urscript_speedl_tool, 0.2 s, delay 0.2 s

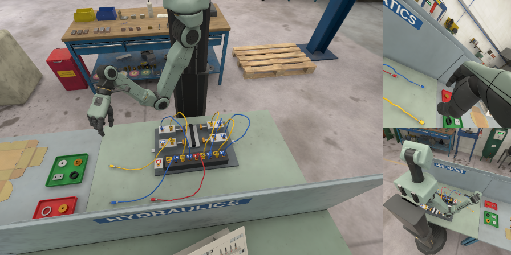R -417 683 534, -10 97 -21, -20 -23 -95, 32, tips 20 21 148, 20 92 150, 8 52 89, -13 49 80. Base. Camera 1033, -1 79 62, 100 1 0

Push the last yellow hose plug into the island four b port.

speedl(in_tool([-0.017, 0.012, 0.239, 0.35, -0.50, -0.06]), a=5)
rq_move(182)
set_thumb([0.000, 0.000, 0.000])
set_index([0.000, 0.000, 0.000])
set_middle([0.000, 0.000, 0.000])
set_ring([0.000, 0.000, 0.000])
set_base([0.000, 0.000, 0.00])
